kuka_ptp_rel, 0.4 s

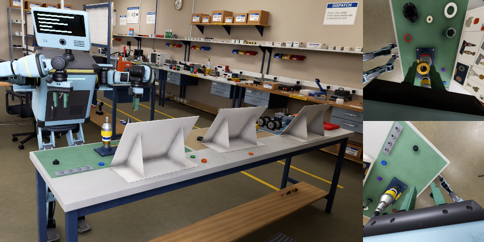R joints 125 34 -84 96 -79 101 100, 503 -157 1089, 1 0 -100, -59 -80 -1, 36. L joints 118 41 -79 88 -87 104 126, 546 244 1061, 0 0 -100, 98 -21 0, 31. Torso joints 435. Base. Camera 2032 -563 1438, -77 59 -25, 59 80 9

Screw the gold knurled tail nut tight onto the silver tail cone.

R: PTP_REL {A1 -0.17, A2 -0.03, A3 -0.08, A4 -0.09, A5 -0.08, A6 -0.09, A7 -0.09}
R: GRIP(36.1)
L: PTP_REL {A1 5.50, A2 -12.87, A3 -5.08, A4 -7.01, A5 4.32, A6 -1.81, A7 15.88}
L: GRIP(0.0)
